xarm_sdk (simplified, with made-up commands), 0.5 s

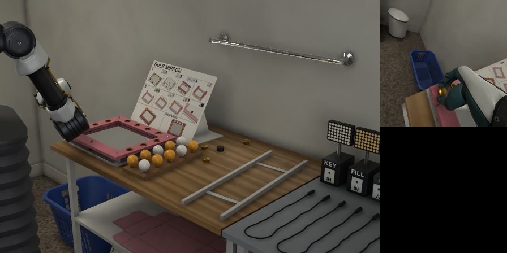R 446 -429 56, 0 0 -100, 84 -55 0, 17, tips 14 29 124, 24 59 125, 5 63 125, -10 42 56, -22 42 51. Base. Camera -1563 92 779, 83 -45 -34, -48 -88 -1
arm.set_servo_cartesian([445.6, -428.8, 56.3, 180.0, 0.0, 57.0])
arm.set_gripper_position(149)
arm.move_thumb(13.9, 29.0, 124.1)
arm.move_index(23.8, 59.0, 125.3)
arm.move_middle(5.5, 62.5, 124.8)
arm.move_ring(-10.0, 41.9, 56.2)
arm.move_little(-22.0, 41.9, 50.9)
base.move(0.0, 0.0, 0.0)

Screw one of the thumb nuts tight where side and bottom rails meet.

arm.set_servo_cartesian([446.5, -428.9, 56.1, 180.1, 0.2, 12.2])
arm.set_gripper_position(10)
arm.move_thumb(19.3, 58.0, 113.0)
arm.move_index(20.8, 43.7, 119.3)
arm.move_middle(5.2, 48.3, 118.1)
arm.move_ring(-10.5, 41.4, 56.9)
arm.move_little(-21.6, 41.9, 50.8)
